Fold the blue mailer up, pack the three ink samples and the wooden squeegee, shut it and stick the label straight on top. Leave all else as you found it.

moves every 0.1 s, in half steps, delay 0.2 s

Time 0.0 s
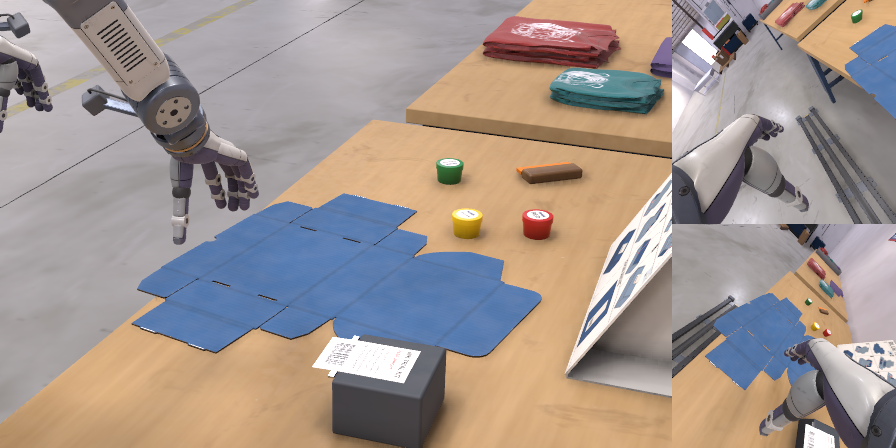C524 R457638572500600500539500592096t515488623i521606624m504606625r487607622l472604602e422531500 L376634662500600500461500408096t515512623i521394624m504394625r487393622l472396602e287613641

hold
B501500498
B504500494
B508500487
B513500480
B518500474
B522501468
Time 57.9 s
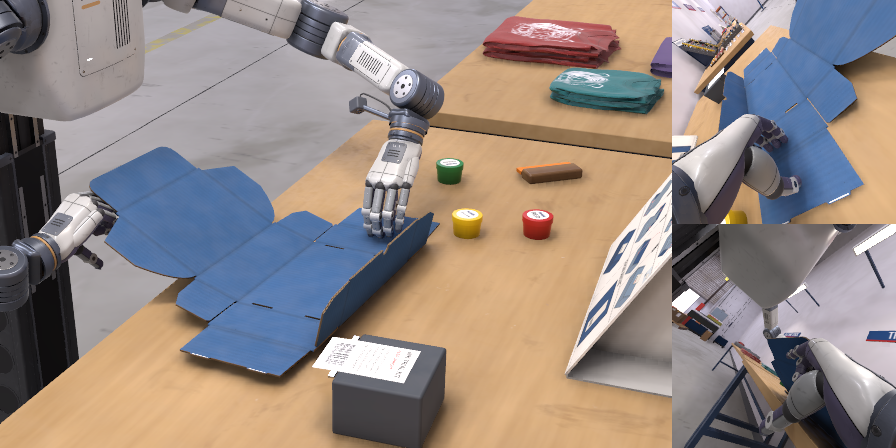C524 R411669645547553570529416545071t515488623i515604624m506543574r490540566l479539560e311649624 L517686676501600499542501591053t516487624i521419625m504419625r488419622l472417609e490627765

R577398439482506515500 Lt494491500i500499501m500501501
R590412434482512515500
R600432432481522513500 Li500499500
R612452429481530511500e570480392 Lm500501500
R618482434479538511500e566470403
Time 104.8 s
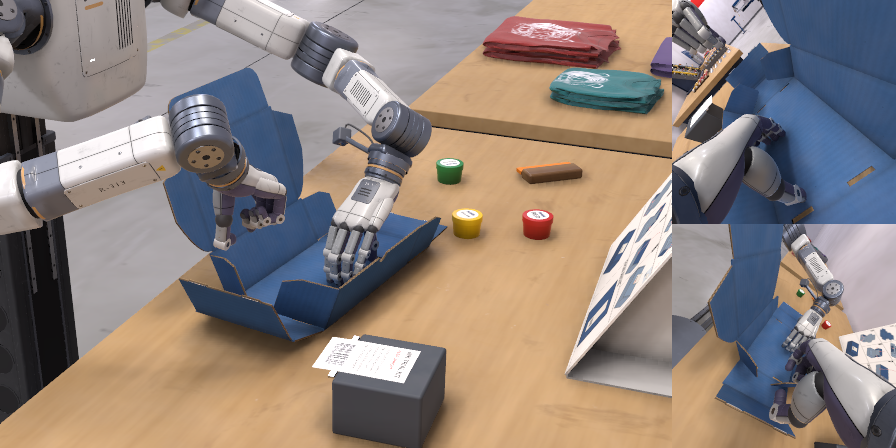C524 R465652584506598519550480584018t517524606i517570607m506543574r490540566l479539560e378631560 L505686636500600498559501581084t515504624i521405625m504404625r488404622l473403606e493629729

R478488458540502468500
R486494472527502478500
R494498487513500490500
hold
R502502500500500500500
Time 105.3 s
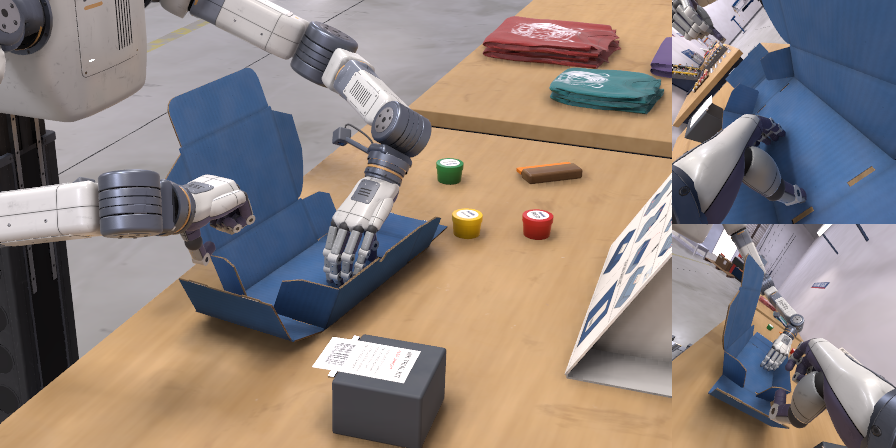C524 R461649577526587543544450575018t517524606i517570607m506543574r490540566l479539560e367635562 L505686636500600498559501581084t515504624i521405625m504404625r488404622l473403606e493629729

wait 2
Rt500499502i500502503m500500501
Rt501493511i499511513m499502515r500499505l500500502
Rt502480517i501524517m498519539r499505532l501498517
Rt499470514i502530512m498543547r496534553l498515541
Rt498474506i504519504m499553533r496558547l493549544
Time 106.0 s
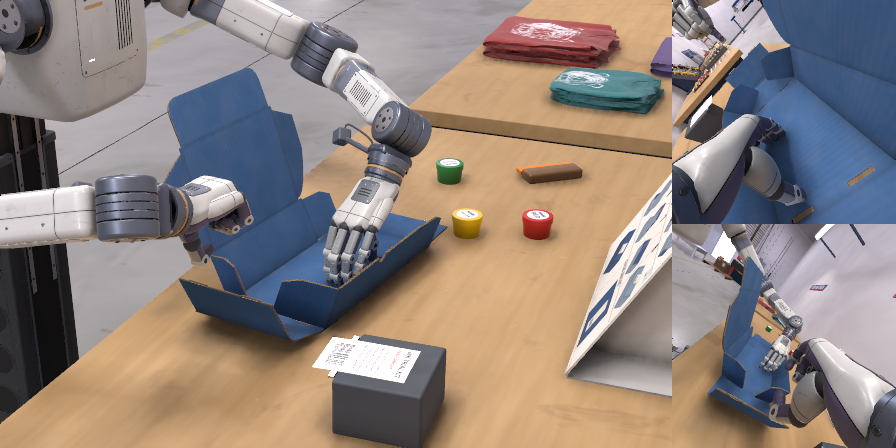C524 R461649577526587543544450575026t518519614i516578617m506543584r490539570l479538561e367635562 L505686636500600498559501581084t515504624i521405625m504404625r488404622l473403606e493629729

Rt497484499i504507500m500539511r497556523l492562524
Rt498493498i503503499m500523500r501530504l494547502
Rt499497499m500512499r501516498l499522493
Rl500509496
R504500503t500512501i500494500m500491500r501497498l501497502 L500506502
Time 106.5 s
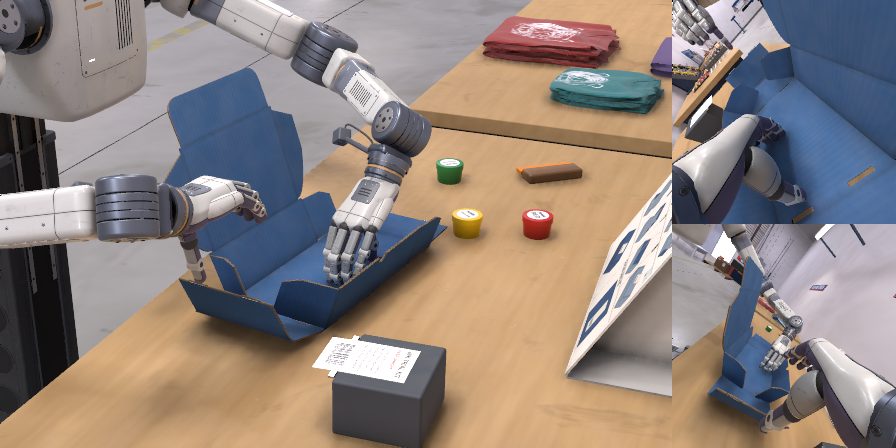C524 R461649577526587543544450575096t515488623i521603625m504602625r487599623l471598605e367635562 L505686636500600498559501581084t515504624i521405625m504404625r488404622l473403606e493629729

R516500516494498503500t500517501i500489500m500488500r500490499l501493504 L502492502
R533498536487496508500t500515501i500489500m500488500r500489500 L503470504
R557496563476494513500t500512500i500490499m500488500r500488500l500491504 L505434509
R576496587468492518500t500507500i500495500m500489500r500488500l500490503 L511414521t499500500i500499500
R584506598464490519500t500505500i500495500m500495500r500495500l500495502 L522416543t500501500e520458544
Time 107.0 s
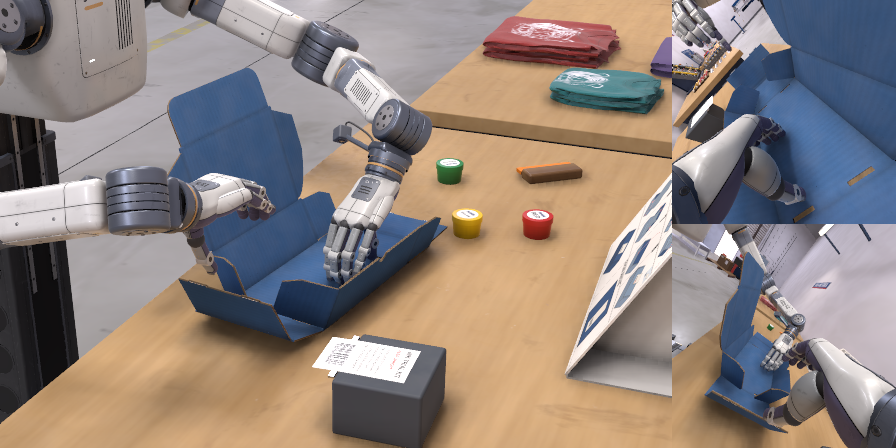C524 R467649584520591536544459580070t515506624i521590625m504591625r487592622l473594608e374635562 L505681637500600498559502581082t515502625i521405625m504404625r488404622l473403606e494627731

R579526596466488519500t500501500i500498500m500501500r500496500l500496500 L536434570e518460560
R565560582472488514500t500506500i500496500m499500500 L549450594502500502500
R550590570477490511500t500499500i500499500m500499500 L553462608502498502500
R536610560481490507500t500505500i500497500m500497500 L553470612t500499500
R529614551483492506500t500498500i500499500 L549480614502498500500
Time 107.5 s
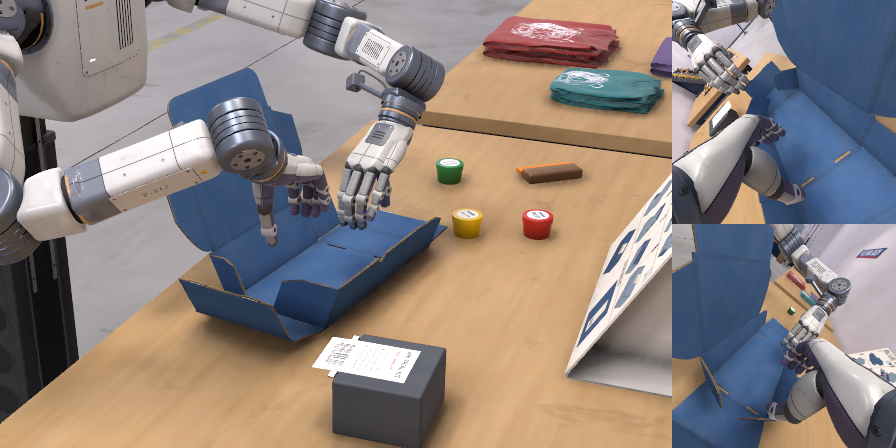C524 R484659604504599511540488591057t515512624i521584625m504585625r487584622l473585609e399637568 L514664655499600499559501581084t515503625i521404625m504404625r488404622l473403606e497619746

R521604536488494504500 L542498616502496500500
R513588522492496503500 L536512618502492500500e479494587
R505562509 L527524613502490500500e475494584
R501542504 L524526604500490500500e474496574
R498530498 L516524577500492500500e479498553
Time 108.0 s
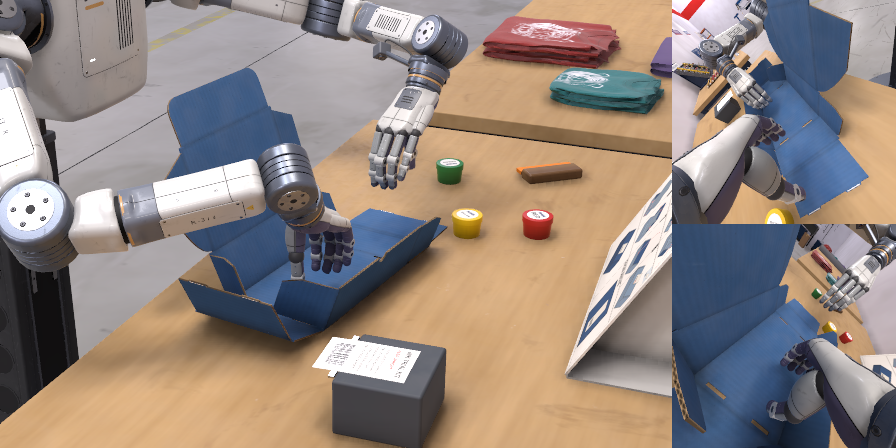C524 R489682612500600502536498593057t515511624i521583625m504583625r487584622l472585609e404644575 L524664681500600499555501583083t515502625i521404625m504404625r488404622l473403606e493617768

R498532498 L511516551
R497536496 L505508524
R495546495 L503504506
R495548495
Rt499502501
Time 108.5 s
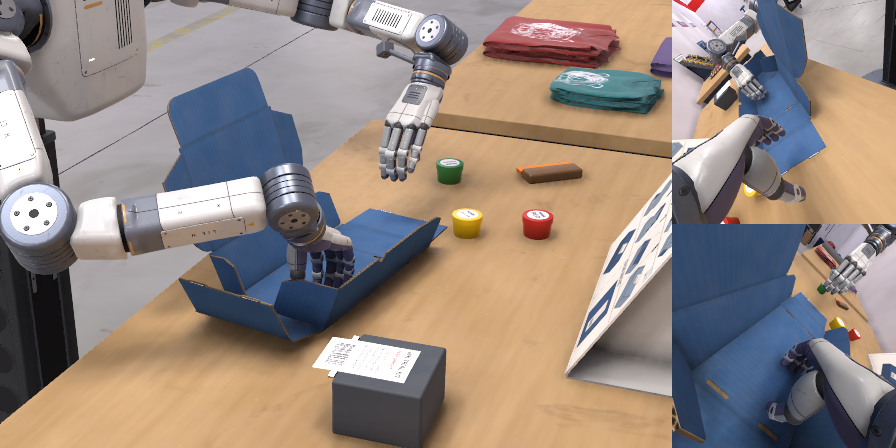C524 R489686613501600501536499593059t516510624i521583625m504583625r487584622l472585609e404645576 L526667696500600499552501586083t515502625i521404625m504404625r488404622l473403606e489616776

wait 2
Rt498502501m500500501
Rt498503501i500500501
hold
L509504493
L513506490
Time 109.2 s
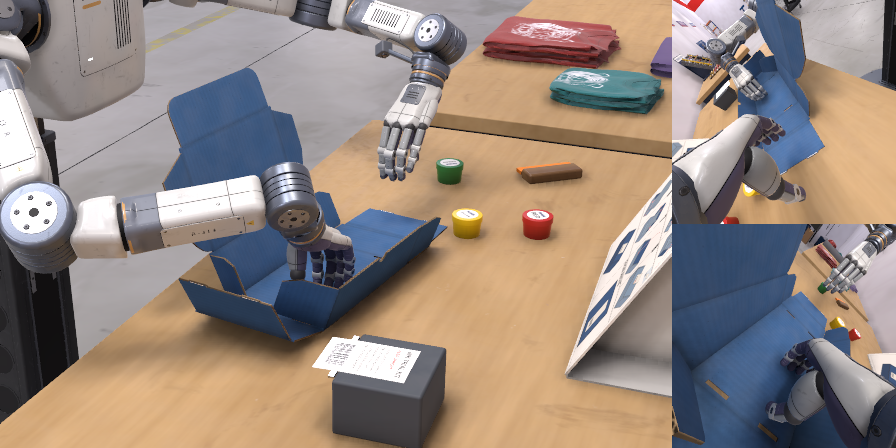C524 R489686613501600500536499593058t516510624i521583625m504583625r487584622l472585609e404645576 L526667696500600499552501586083t515502625i521404625m504404625r488404622l473403606e489616776

hold
Rt497504500
Rt497504501
hold
hold
Rt497504500 Lt500501500m500501500
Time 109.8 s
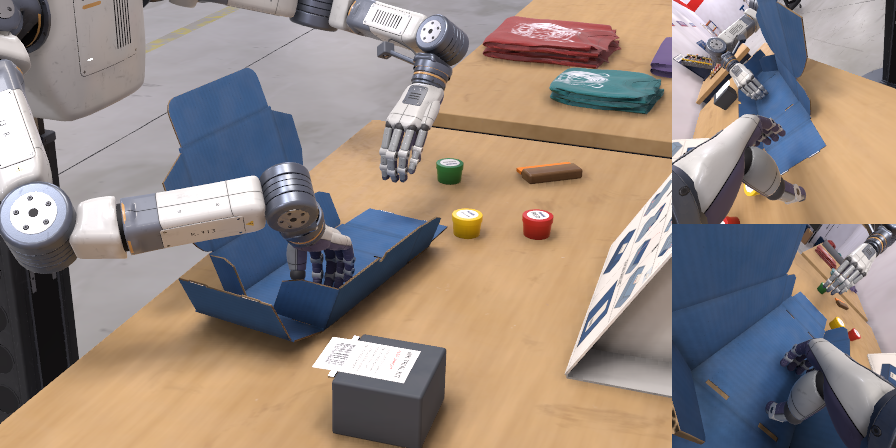C524 R489686613501600500536499593058t516510625i521583626m504583625r487584622l472585609e404645576 L527668696500600499552501586083t515502625i521404625m504404625r488404622l473403606e490617775

Lt500503500i498497500m500512499r500507500l500502501
R495548493504498501500 Lt500506500i496494500m501539482r500534491l502520504
Lt500508499i495492499m501546464r502552468l506548493
Rt496504500 Lt500507498m502535458r502544451l506555467
R495548495t496504500i500500499 Li498497499m501514471r502521456l503533453
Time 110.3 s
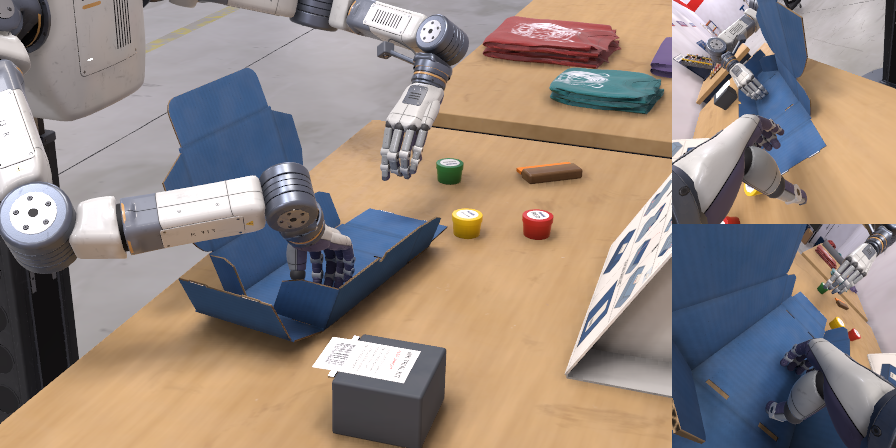C524 R489686613501600500536499593058t516510624i521583626m504584625r487584622l472585609e404645576 L527668696500600499552501586074t515508624i517397625m505442607r488440611l475427610e490617775

Ri500499499 Ll501509463
Lt500501500m500501493l500499484
Ri500499500 Ll501500498
Rm500499501 Lm500500497r500499499l501500498
Rt495505501 L502506498
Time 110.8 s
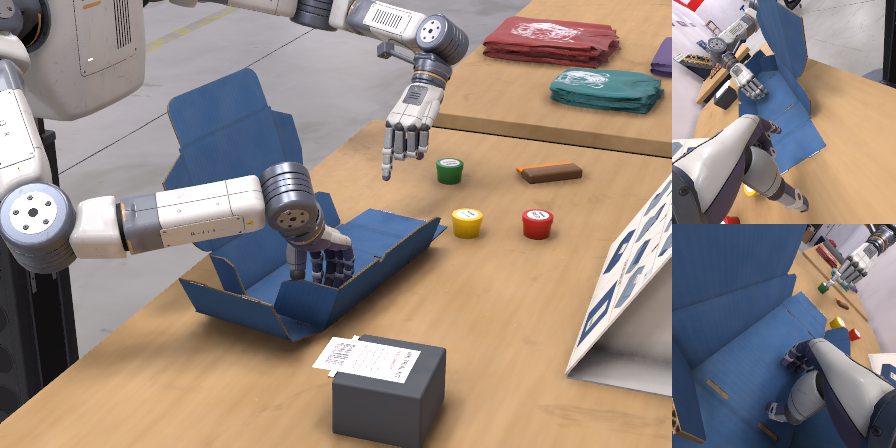C524 R489686613501600500536500593058t516510624i521583625m504583625r487584622l472585609e404645576 L527668696500600499552501586072t515513623i516394624m506457575r490461567l478461562e490617775

L485516508500498500500
Ri500499501 L463528523500498498500
Rt495505500m500498501 L433544541497500494500
L414554550495500493500
Rt497503500i500499500m500499500 L407560541495500493500
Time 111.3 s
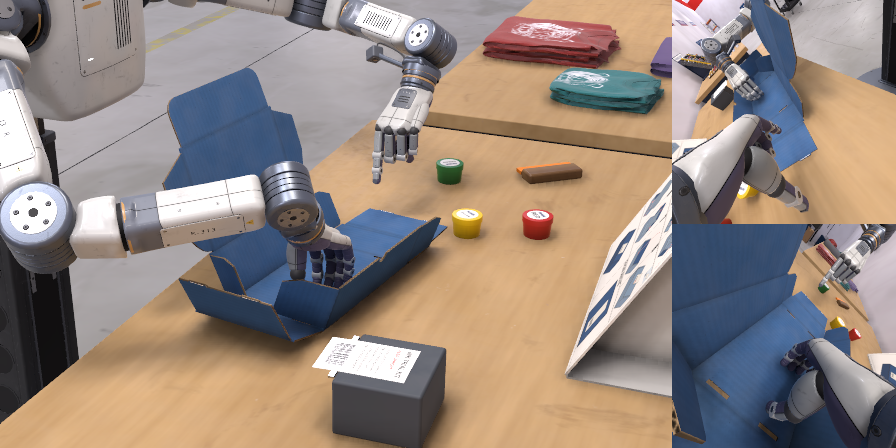C524 R489686613501600500536500593058t516510625i521583625m504583625r487584622l472585609e404645576 L519672701503600498551500586072t515512623i516394624m506456575r490460566l479461560e485618783

Rt499506500i500497500m500498500 L413554514
Rt500507500i500496500 L430540473500500498500e486504514
Rt500506500i500497500 L454524444500500500500e510512483
Rt500505500i500498500 L485506435
Rt499504500 L512492442
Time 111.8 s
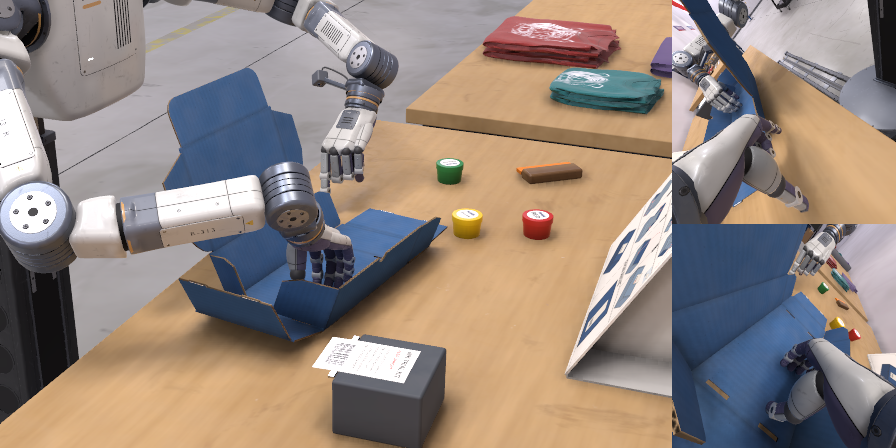C524 R489686613501600500536499593058t516510624i521582625m504583625r487584622l472585609e404645576 L498682701507600496551500586072t515512623i516394624m506456575r490460566l479461560e477618793

Rt499503500i500499500m500499500 L538482453
L551480455
Rt499502500 L552482451
L545488442
L535494433
